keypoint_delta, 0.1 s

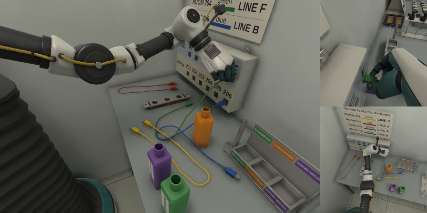R 228 248 493, 51 83 22, 34 5 -94, 2, tips 13 35 124, 16 59 125, 7 45 62, -10 43 56, -22 41 51. Base. Camera 442, -1 60 80, 100 2 0

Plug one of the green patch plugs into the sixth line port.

R507500501503500497500499506t505529487i506470486m500500500r500500500l501500501 B500500500
